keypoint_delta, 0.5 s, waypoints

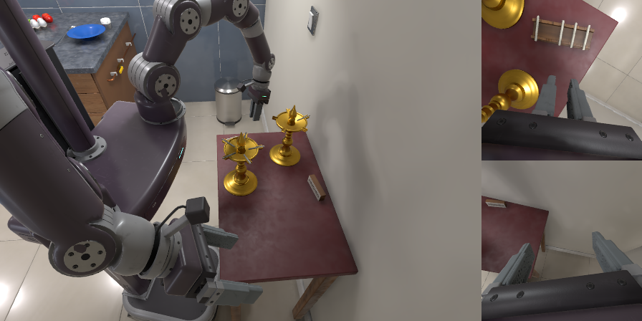R 1 415 151, 77 63 10, 34 -28 -90, 94. L 63 658 849, -12 97 -20, -38 14 91, 22. Base. Camera 795, 1 74 67, 100 -1 0

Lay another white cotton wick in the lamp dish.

R500500499501500501501501501 L457581395457486472457481473 B500500500
